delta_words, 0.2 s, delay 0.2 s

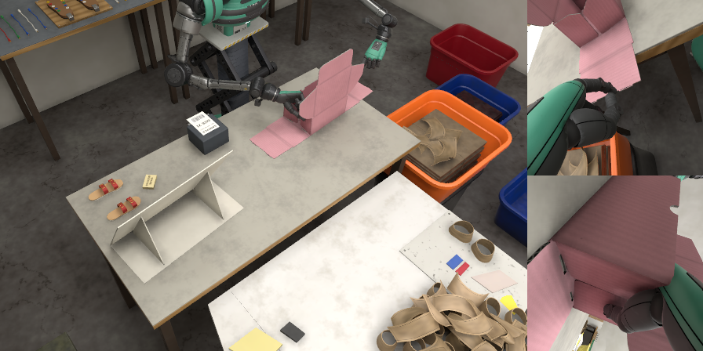R 171 1278 1400, 57 42 -70, 77 2 64, 0, tips 16 40 124, 17 51 125, 6 45 62, -10 43 56, -22 42 51. L 479 1311 1760, 0 100 3, 56 -3 83, 0, tips 33 -78 95, 29 -110 121, 5 -40 64, -10 -38 58, -22 -38 54. Base. Camera 1341, 1 76 65, 100 -1 0

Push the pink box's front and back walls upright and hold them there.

R down 9 near 1 tipnear 2 tipright 2t503530485i507470483m500500500r500499500l501499500 L right 13 down 22 near 13 tipaway 2 cw 1 tipright 2t500500500i500500500m500500500r500500500l500500500 B500500500
